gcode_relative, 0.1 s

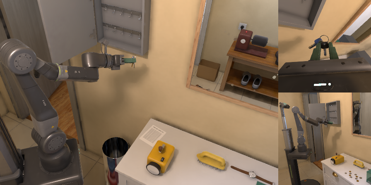R 500 228 527, 95 17 -27, 30 -77 56, 22. Camera 207 -834 1247, 23 73 -65, 96 -29 2

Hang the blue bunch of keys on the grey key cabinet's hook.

G91 G1 X-0.8 Y16.3 Z9.4 A2.5 B-0.7 C1.6 S0.1
